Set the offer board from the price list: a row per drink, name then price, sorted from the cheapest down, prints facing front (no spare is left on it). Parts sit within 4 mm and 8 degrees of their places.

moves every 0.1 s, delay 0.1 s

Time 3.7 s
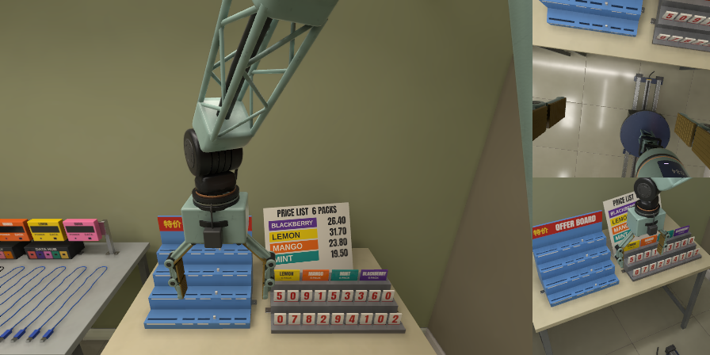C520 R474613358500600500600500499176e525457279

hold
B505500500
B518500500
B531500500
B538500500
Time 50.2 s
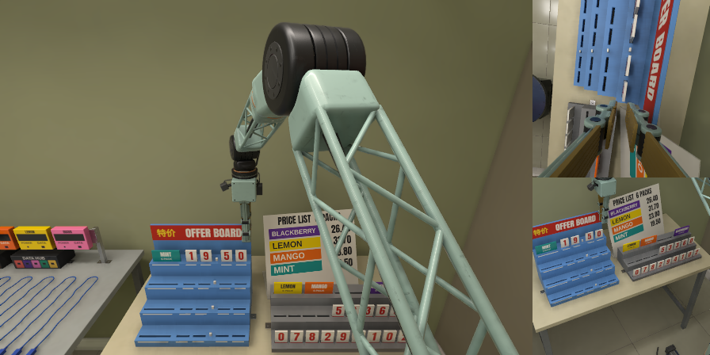C520 R485629448500600501500499600018e517495346

R549489492
R552495491
R552501491
R551506491
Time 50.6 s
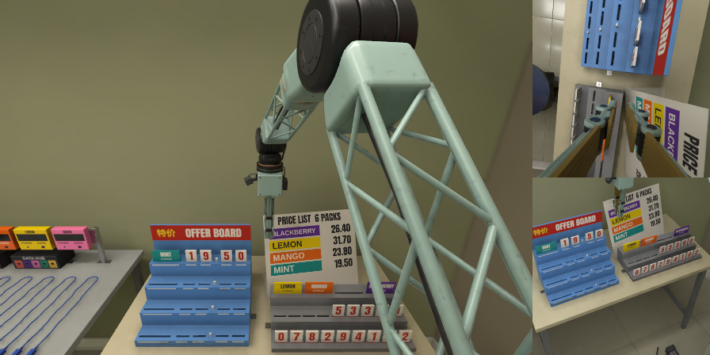C520 R507626444499600501501499600018e529488341

R550510492499500499506
R550514492
R548520492
R545525492
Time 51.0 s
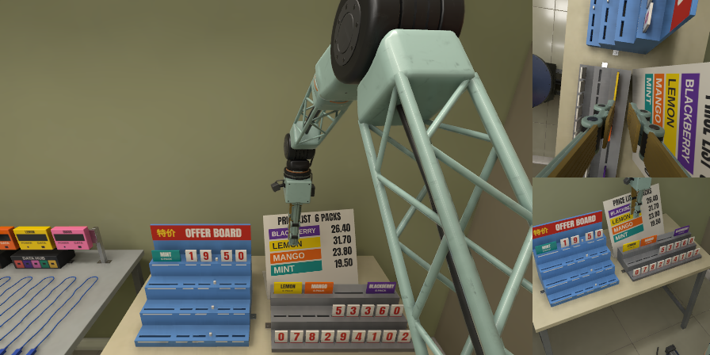C520 R529633440498600500500500600024e540486340

R540531493
R535538494
R529543495
R523546496
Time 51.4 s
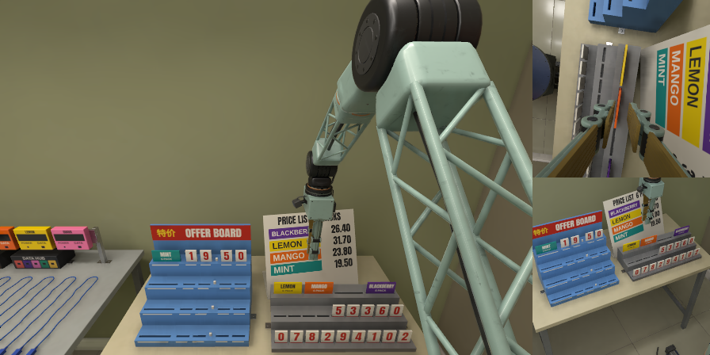C520 R545649437498600500501500600024e548490346

R516548497
R511549498
R506544499
R502537500
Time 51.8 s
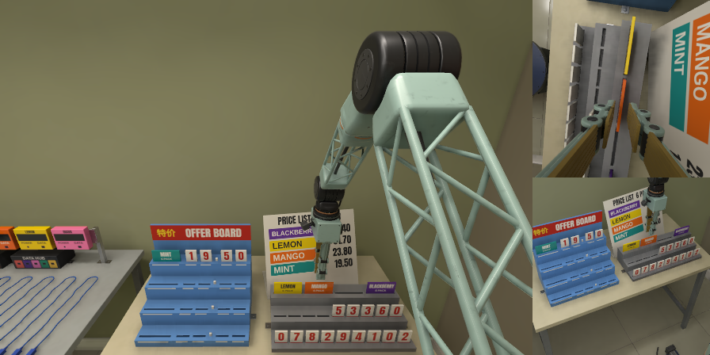C520 R551670436499600499501501600024e551500356

R500527500
R500519500
R500511500
hold
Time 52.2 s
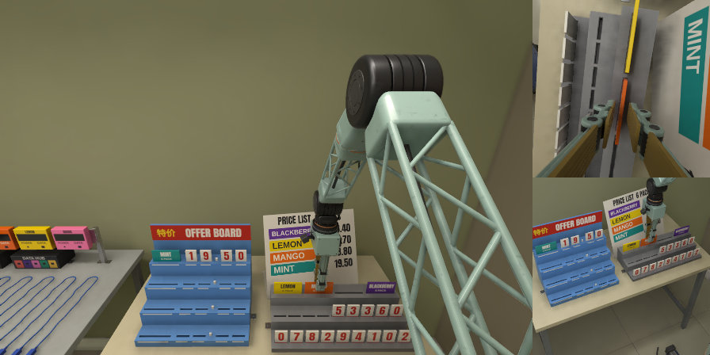C520 R551679437499600499500501600024e551505360

hold
hold
hold
R500500500500500500476
hold
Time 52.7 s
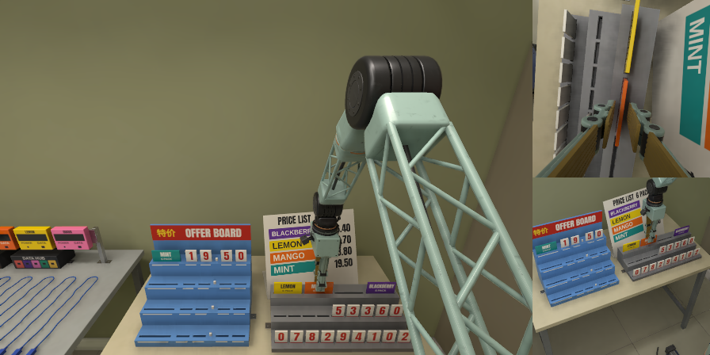C520 R551679436500600500500500600024e551505360

hold
hold
hold
hold
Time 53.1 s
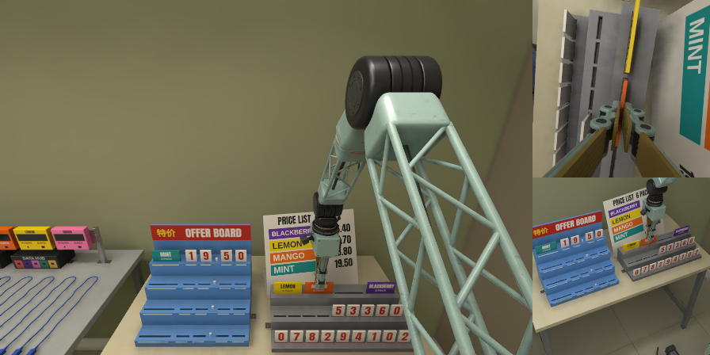C520 R551679436500600500500500600005e551505360

hold
hold
R500493500
R500483500
R500470499
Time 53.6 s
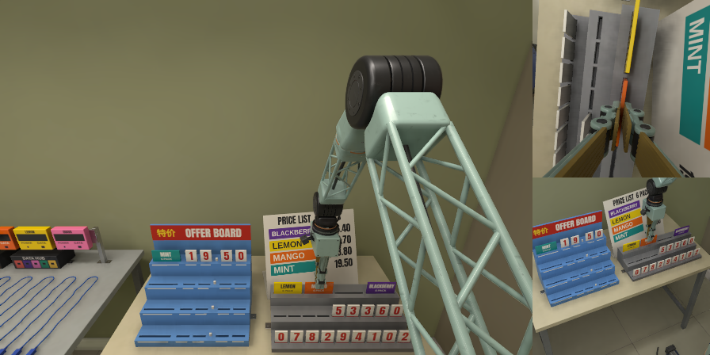C520 R551677436500600500500500600004e551503358

R499461500
R496458500
R491462500
R477471500
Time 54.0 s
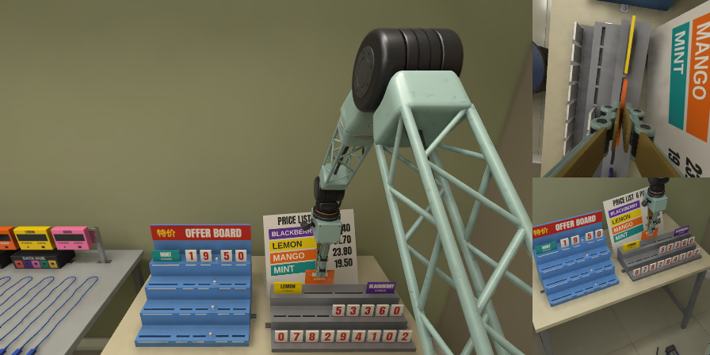C520 R550661436499600501501499600004e550494349

R463480500
R452490500
R447496499
R446499499
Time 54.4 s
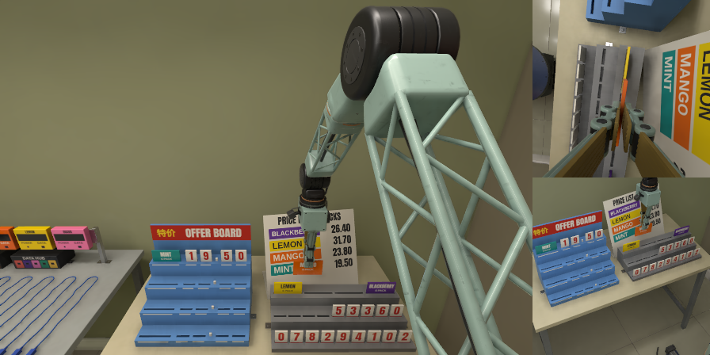C520 R533653436501600500501500600004e538492347

R446500499
R447500499
R447501500
R447501500
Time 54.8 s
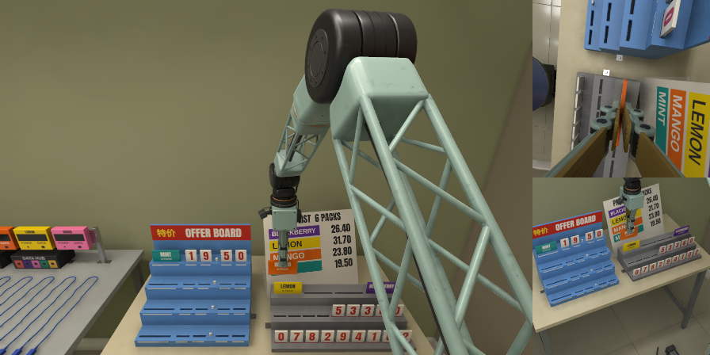C520 R509653436501600500501500600004e525494347

R446501499
R446500499
R446500499
R447500500
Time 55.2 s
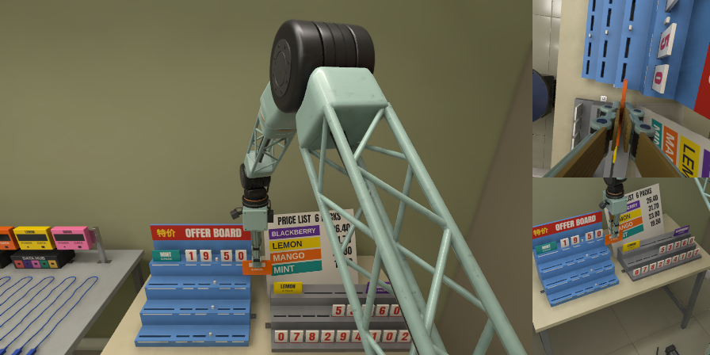C520 R485653436501600500501500600004e512498347

R447500499
R446500499
R447501500
R447502500
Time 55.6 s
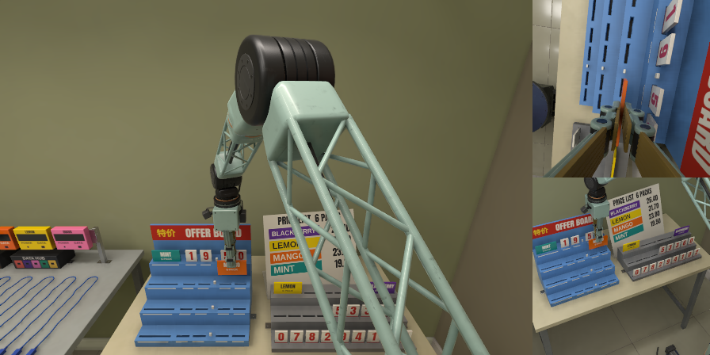C520 R461653436501600499501501600004e499503347

R447501499
R446501499
R446502500
R447503500
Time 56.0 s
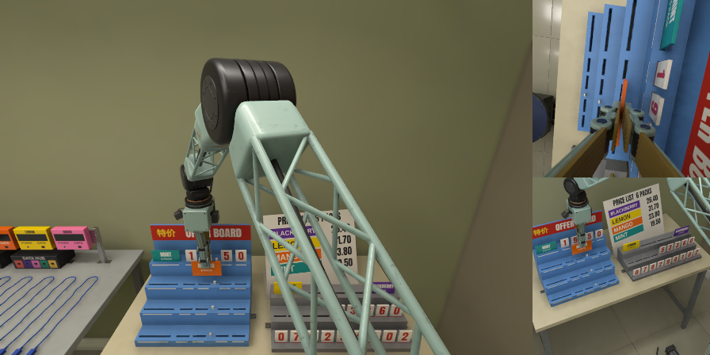C520 R437653436501600499501501600004e486511348

R447505499
R447506499
R449508500
R455510500
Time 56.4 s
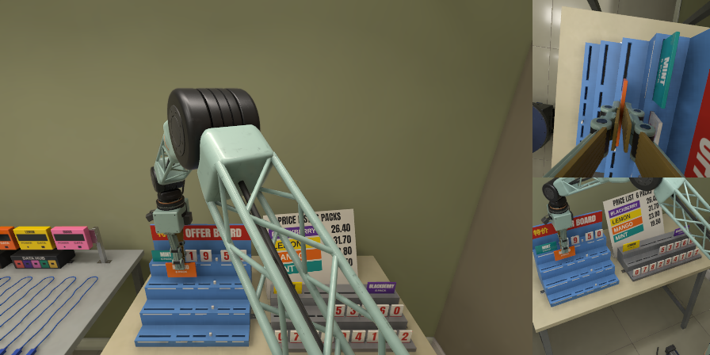C520 R413655435501600499501501600004e472522349

R464513500
R479513500
R491512500
R498507500
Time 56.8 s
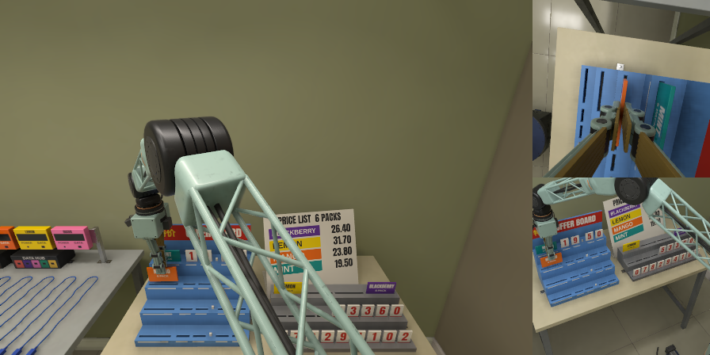C520 R400661435501600499500501600004e465529350

hold
hold
hold
R501502501
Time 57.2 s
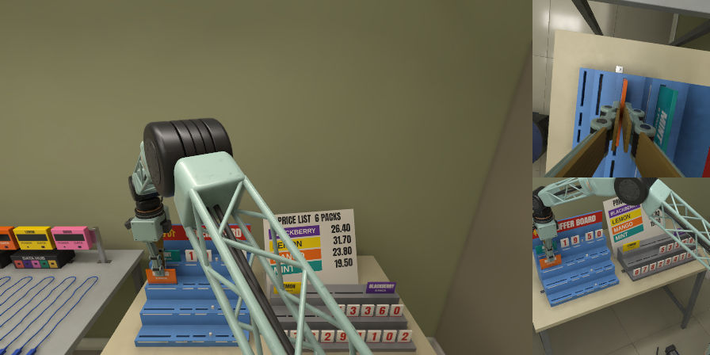C520 R400662435499600500500500600004e466529350

R501504501
R501508500
R500511500
R500510500
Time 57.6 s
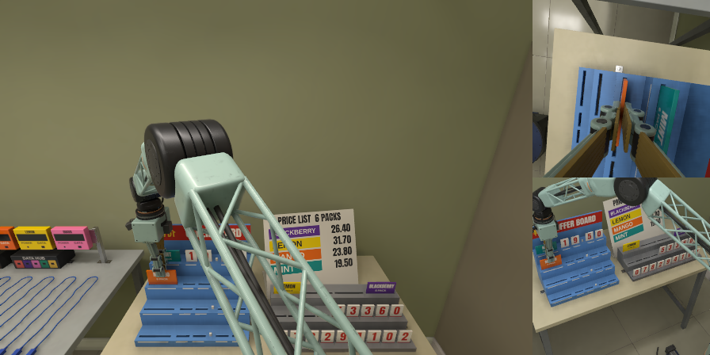C520 R400664436500600500501500600004e465531351

R500507500
hold
R500500500
hold
